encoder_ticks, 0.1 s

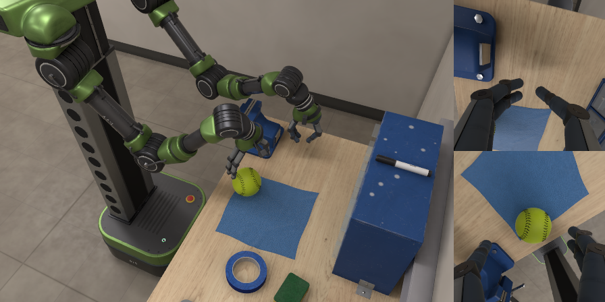R joints -6 30 107 -147 107 -36, 599 -112 1045, 1 0 -100, -50 -87 0, 124, tips 0 -71 145, 12 69 146, -12 69 146. L joints -14 39 83 -13 -84 -163, 713 85 1013, 0 0 -100, 99 10 0, 20, tips 0 19 145, 12 -18 146, -12 -18 146. Torso joints 612. Camera 920 -859 2020, -31 58 -75, 90 43 -4
1984,2384,3267,376,3265,1637,124,0,-71,145,12,69,146,-12,69,146,1885,2494,2994,1902,1093,193,20,0,19,145,12,-18,146,-12,-18,146,612

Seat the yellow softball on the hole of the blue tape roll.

1988,2354,3270,375,3244,1619,123,0,-71,145,12,70,146,-12,70,146,1885,2494,2994,1902,1093,194,20,0,19,145,12,-18,146,-12,-18,146,612
